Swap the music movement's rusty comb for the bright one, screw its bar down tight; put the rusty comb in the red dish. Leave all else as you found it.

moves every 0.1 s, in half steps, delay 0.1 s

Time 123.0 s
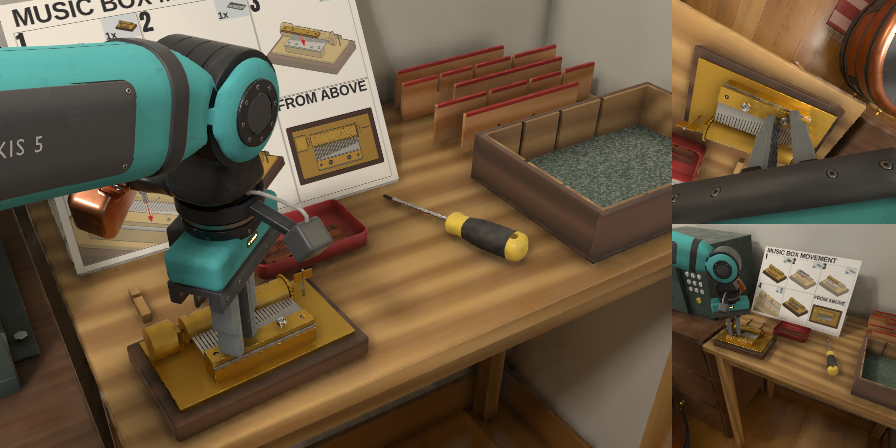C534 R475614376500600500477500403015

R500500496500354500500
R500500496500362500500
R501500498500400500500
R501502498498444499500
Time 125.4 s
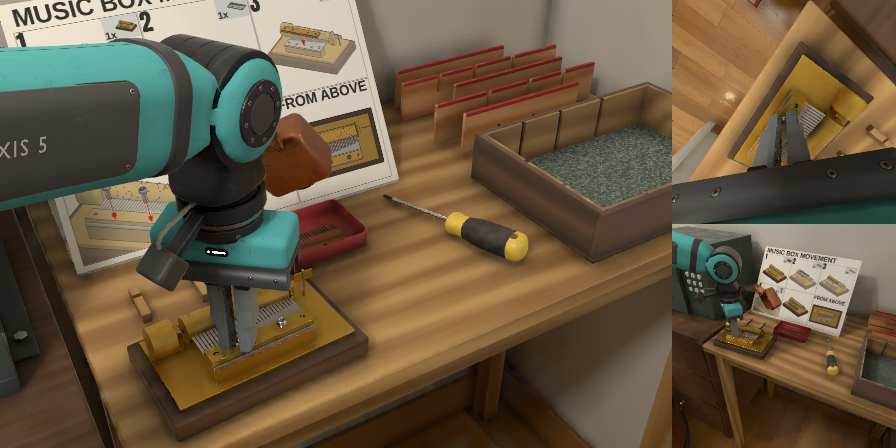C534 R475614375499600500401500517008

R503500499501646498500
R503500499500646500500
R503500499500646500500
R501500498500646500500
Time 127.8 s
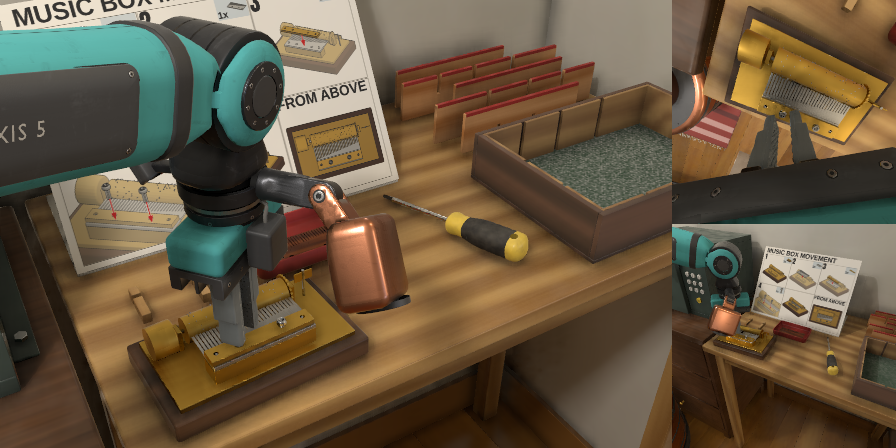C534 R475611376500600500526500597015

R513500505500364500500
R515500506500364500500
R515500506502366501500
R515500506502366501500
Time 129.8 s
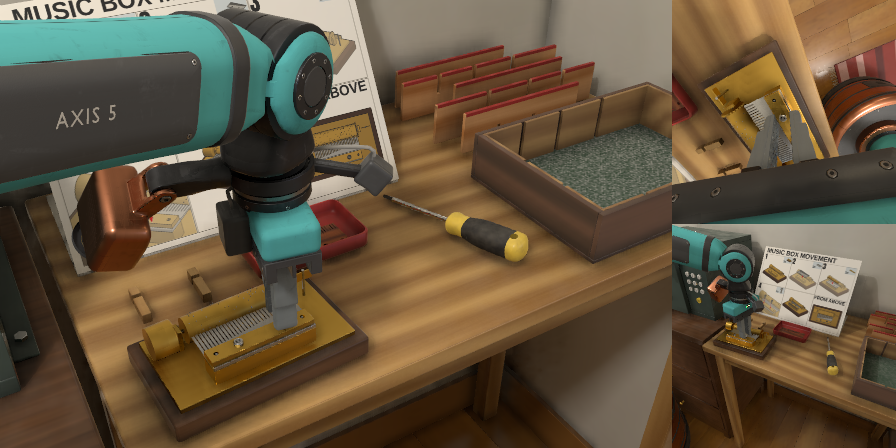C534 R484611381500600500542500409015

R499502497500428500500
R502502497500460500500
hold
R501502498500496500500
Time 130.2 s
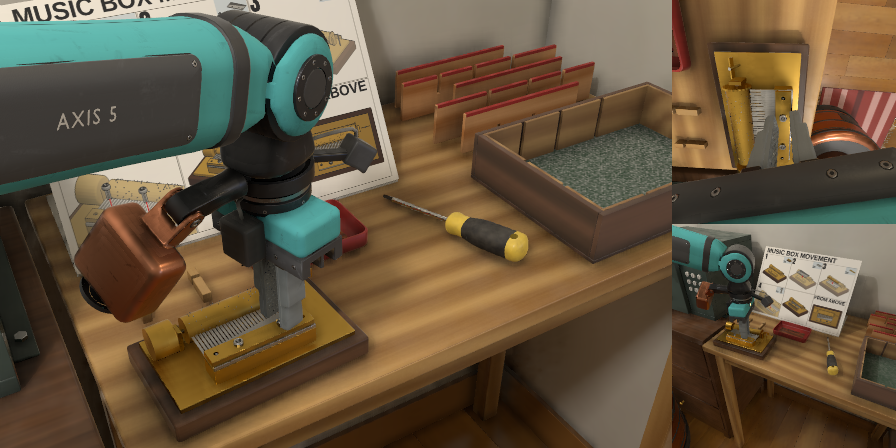C534 R484612381500600500574500433015

hold
hold
R499508497
R499516497
R499516497
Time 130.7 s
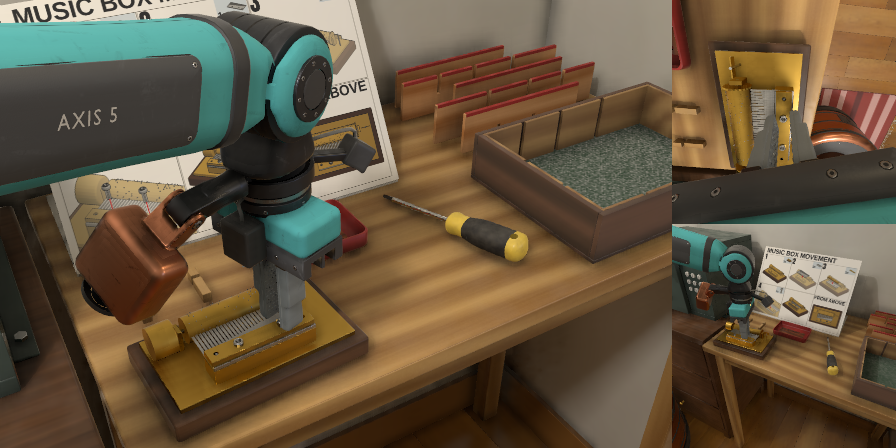C534 R484612381500600500575500434015

R501510498500508500485
R501504498500546500500
R501502498500590500500
R501502498500626500500
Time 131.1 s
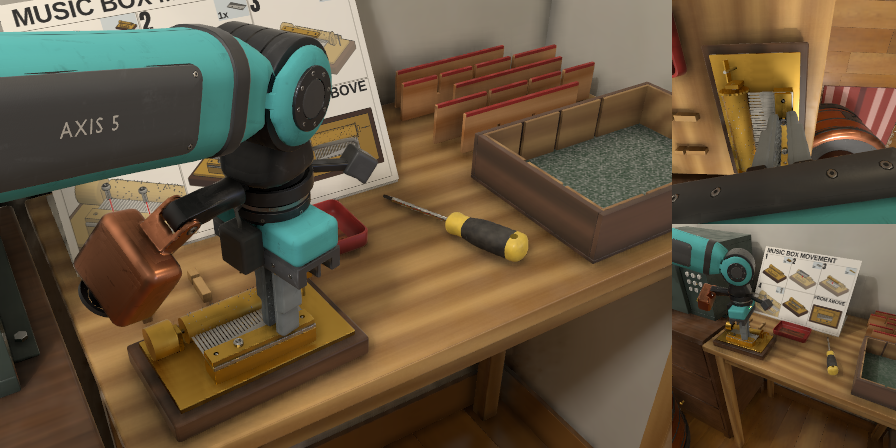C534 R484614382500600500566500425009

R501502498500642500500
R501502498500646500500
R502502497500648500500
R502500497500646500500
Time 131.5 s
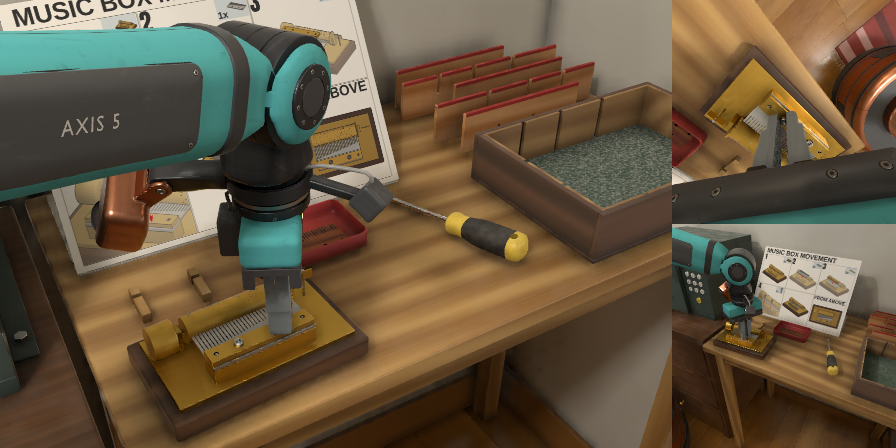C534 R484614382500600499493499400008

R502500497501646498500
R502500497501646498500
R502500497501646498500
R502500497501648498500
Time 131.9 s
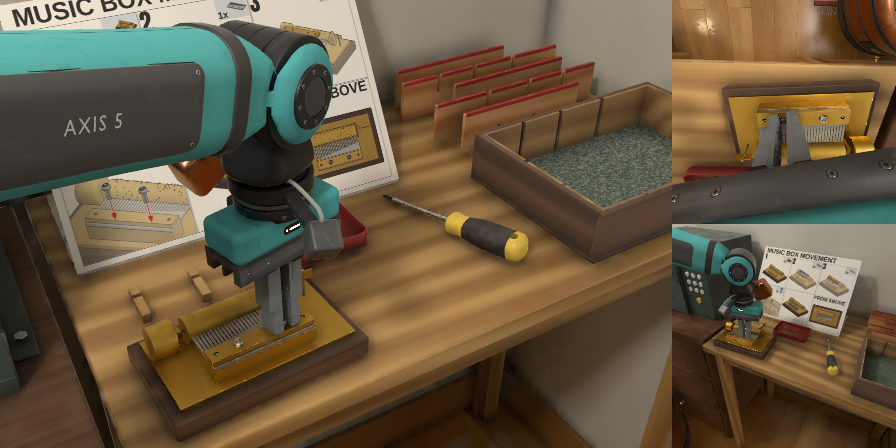C534 R484614382500600499429499430008

R500500496501648498500
R500500496501646498500
R500500496501646498500
R500500496498646499500
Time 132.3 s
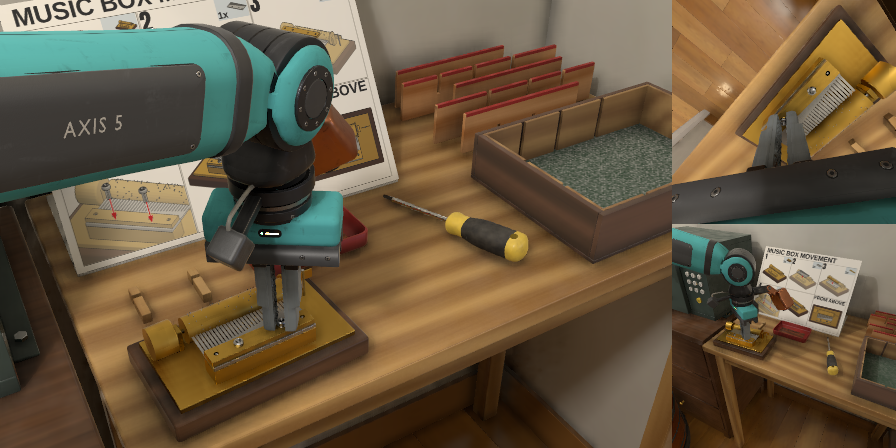C534 R484614382499600500400499507008

R500500496498646499500
R500500496498646499500
R500500496498646499500
R500500496498648499500
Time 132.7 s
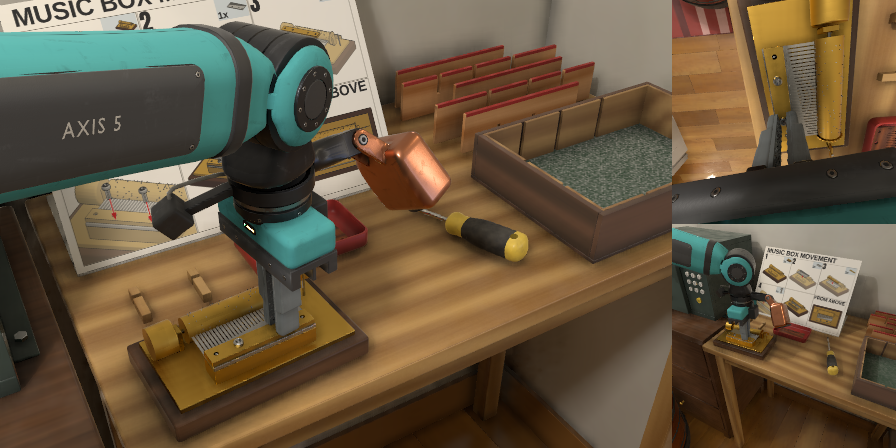C534 R484614382500600500446500584008

R499500497500648500500
R499500497500646500500
R499500497499646502500
R499500497499646502500
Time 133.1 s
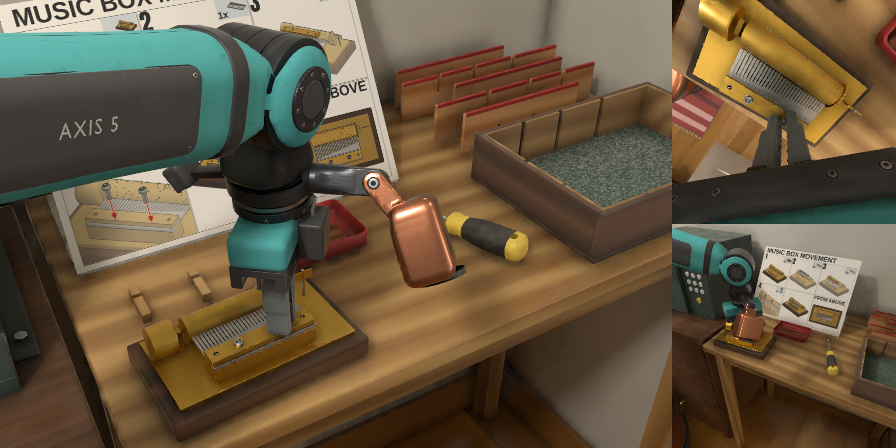C534 R484614382501600501527499596008

R499500497499646502500
R499500497499646502500
R499500497499646502500
R499500497499648502500
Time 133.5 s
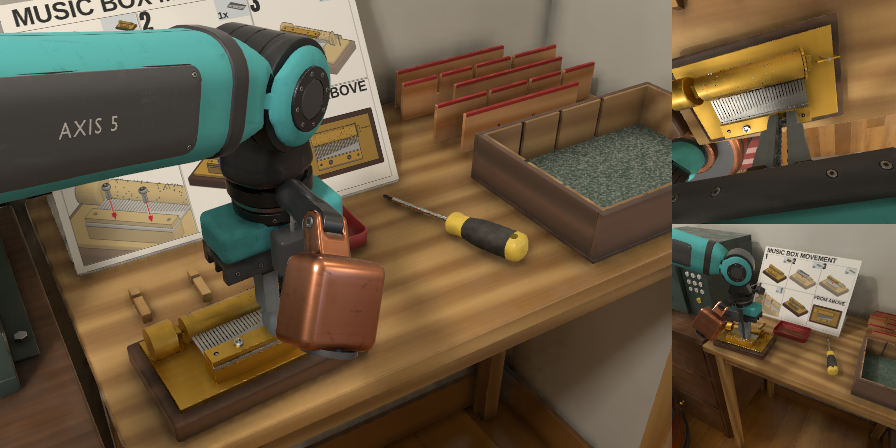C534 R484614382501600500589499545008

R501500498499632502515
R501500498501554503507
R501500498501464503500
R502502497502392501500
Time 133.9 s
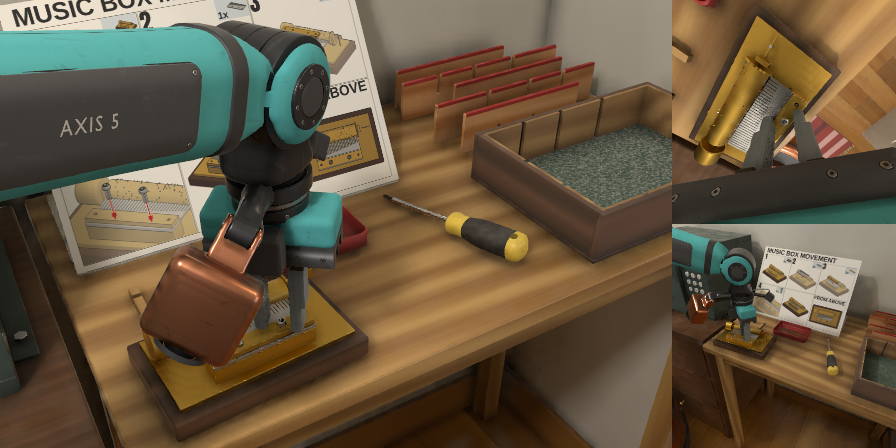C534 R484614382500600500599500487015

R502502497500362500500
R500502496500354500500
R499500497500354500500
R499500497500354500500
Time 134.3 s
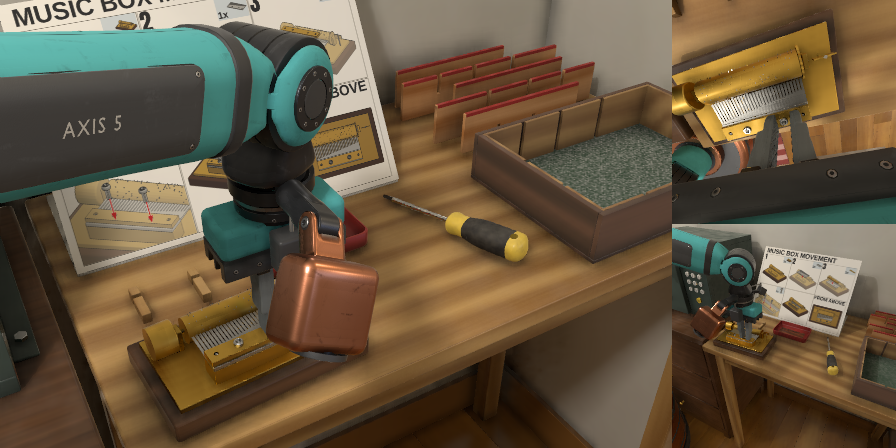C534 R484614381500600500581501558015

R501500498500354500500
R501500498500354500500
R501502498502354501500
R502502497502354501500
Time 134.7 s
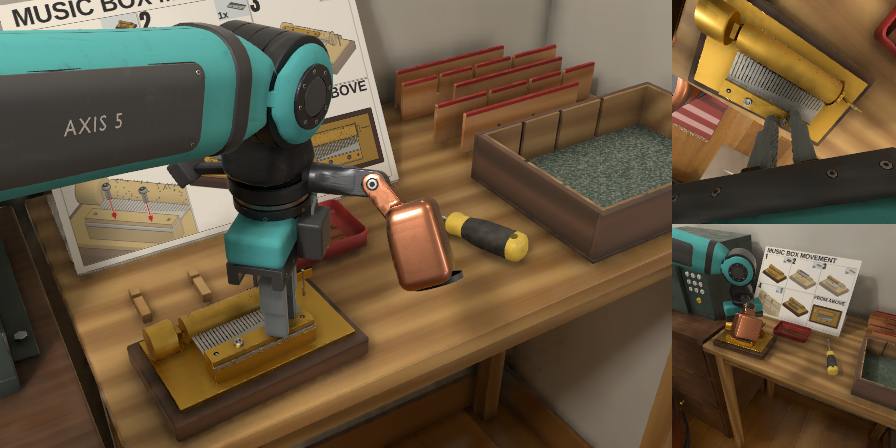C534 R484614382500600499512501599015

R502502497502354501500
R502500497503352499500
R499500497502352501500
R499500497502354501500
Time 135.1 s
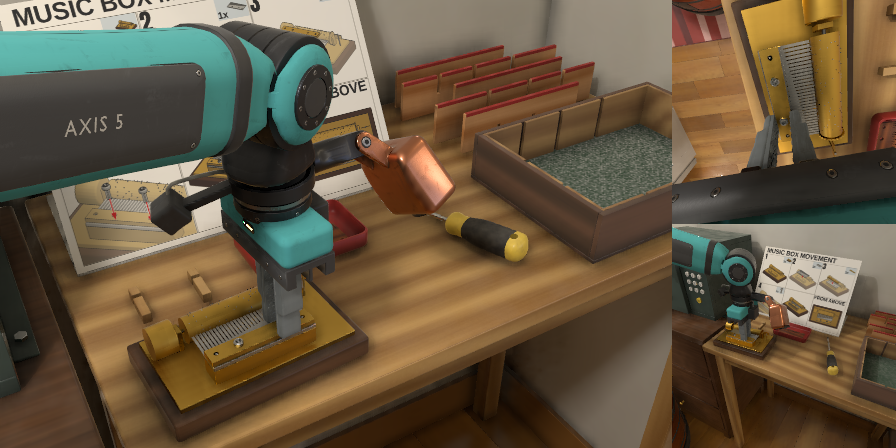C534 R484614382500600499434500575015

R501500498502354501500
R502500497502354501500
R502500497502354501500
R502500497500354500500
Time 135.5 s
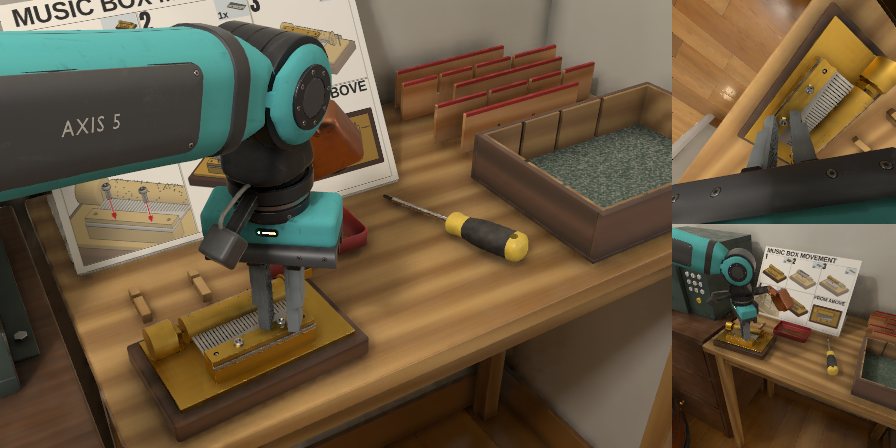C534 R484614382500600500400500502015

R501502498500354500500
R501502498500354500500
R501502498501354503500
R502500497499354502500
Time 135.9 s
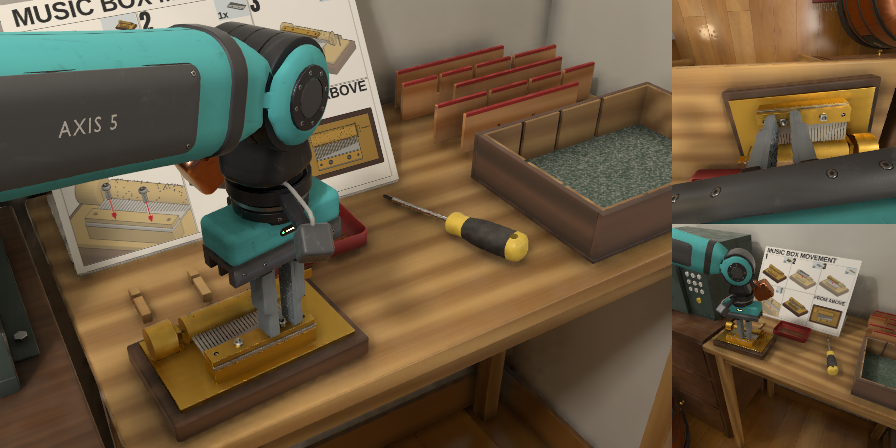C534 R484614382501600500431500427015

R502500497499354502500
R501500498499354502500
R501500498499354502500
R501502498499354502500
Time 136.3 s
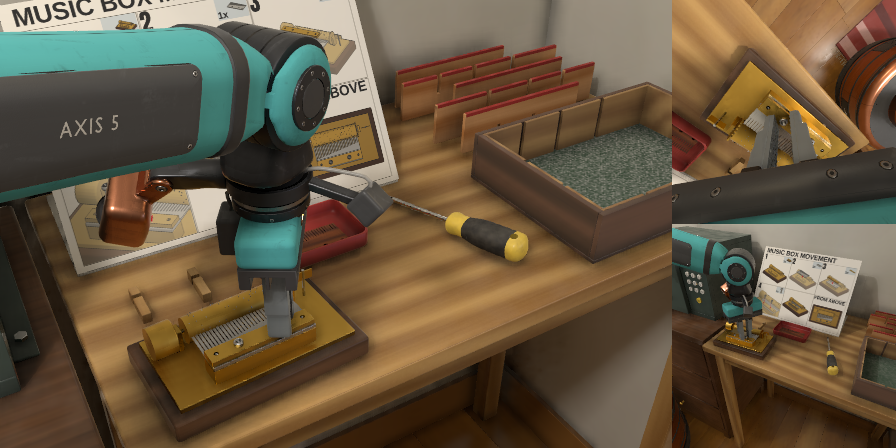C534 R484614382500600500508500400015

R501502498500360500500
R499502497500400500500
R499500497500444500500
hold
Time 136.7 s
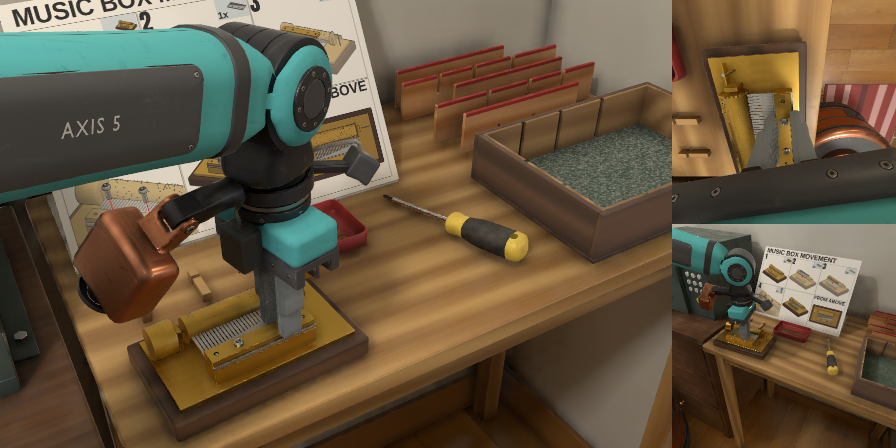C534 R484614382500600500571500430015

hold
hold
hold
R502502497500548500485
R504502498500594500500
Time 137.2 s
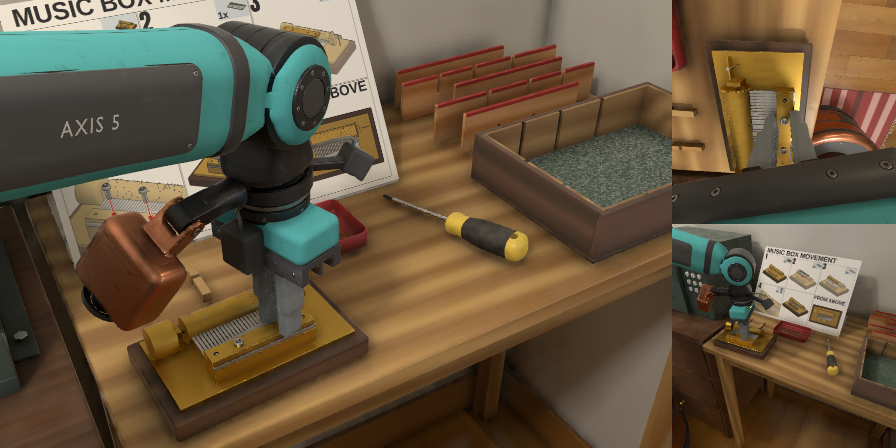C534 R484614382500600500574500433015

R504502498500632500500
R504502498500644500500
R504502498500646500500
R504500498501646498500
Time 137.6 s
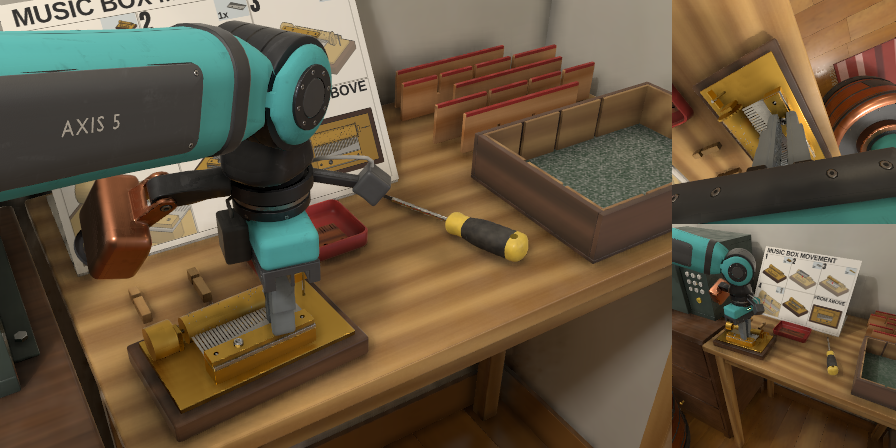C534 R484614382500600499523499403008

R502500497501646498500
R502500497501648498500
R502500497501648498500
R502500497501648498500
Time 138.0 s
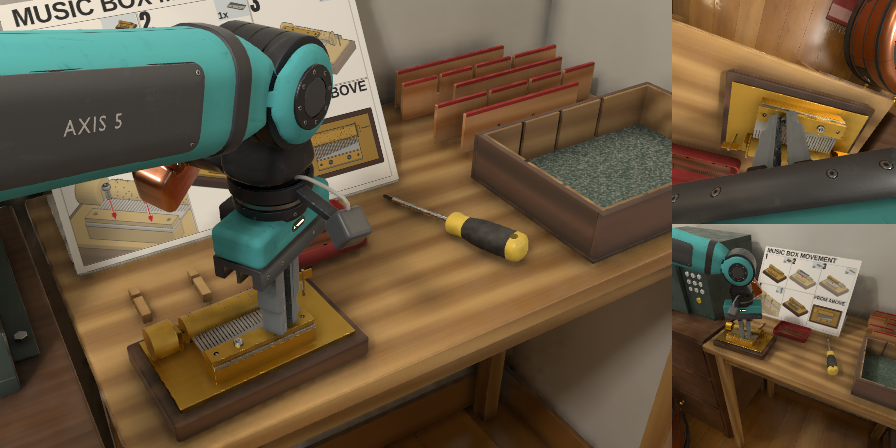C534 R484614382500600499453499412008

R502500497501646498500
R502500497501646498500
R502500497499646497500
R502500497498648499500
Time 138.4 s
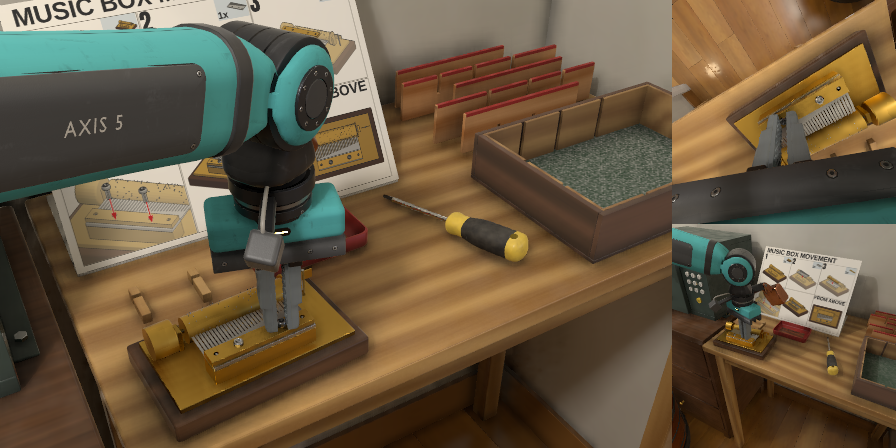C534 R484614382499600500401499486008

R502500497498648499500
R502500497498646499500
R502500497499646497500
R502500497499646497500
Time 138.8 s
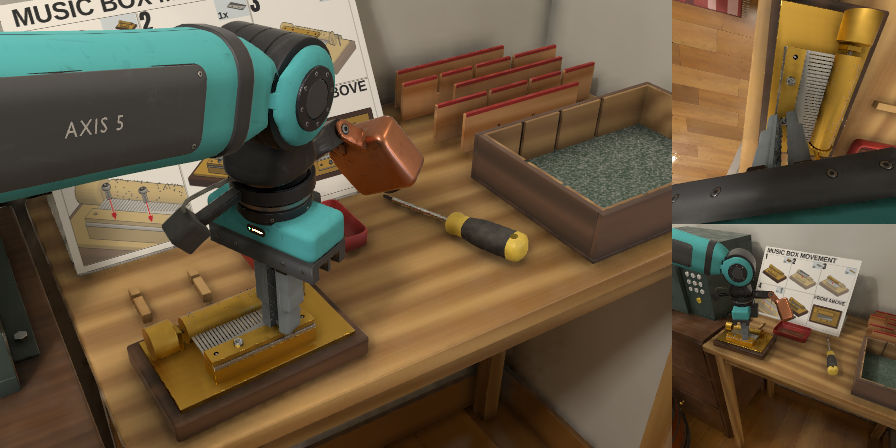C534 R484614382499600500418499557008

R502500497498646499500
R502500497500646500500
R502500497500646500500
R502500497498648499500
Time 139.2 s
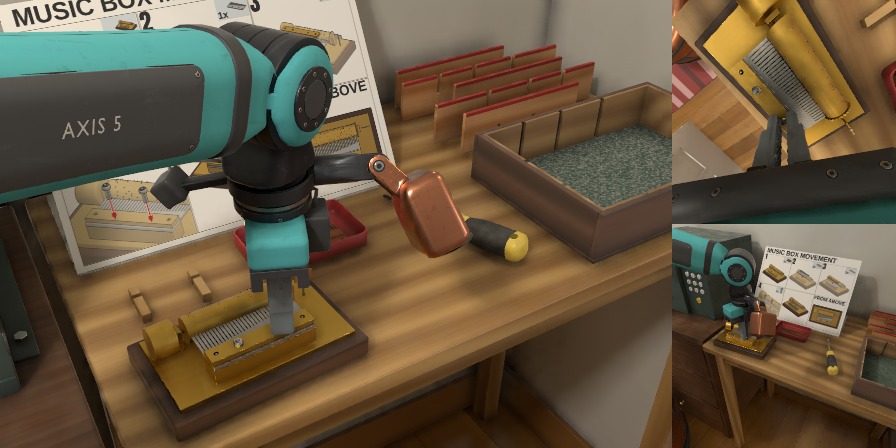C534 R484614382500600500497500600008

R502500497497648501500
R502500497499646502500
R502500497500646500500
R501500498500646500500
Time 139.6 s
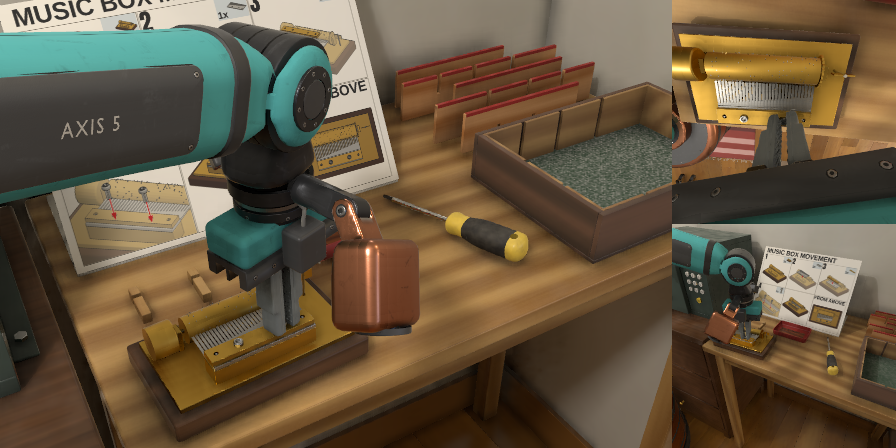C534 R484614382500600500572500569008

R501500498500646500500
R501500498499632502515
R501500498499554502507
R502500497499464502500
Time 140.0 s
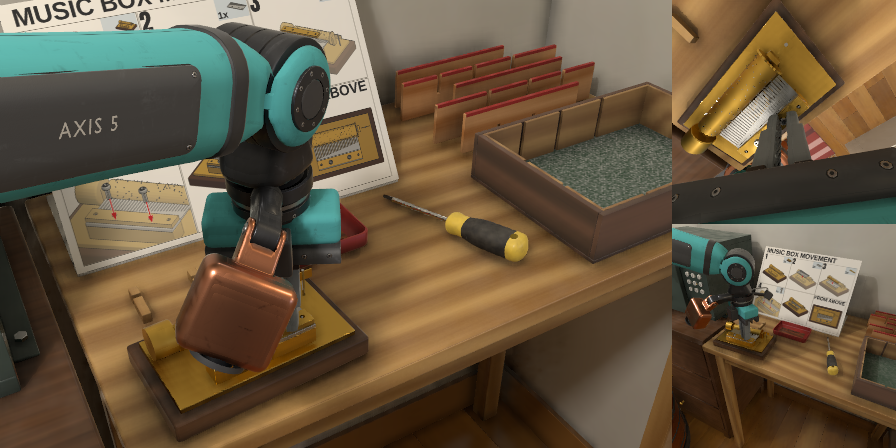C534 R484614382501600500600499495018

R502500497500392500500
R502500497500362500500
R501502498500354500500
R501502498500354500500
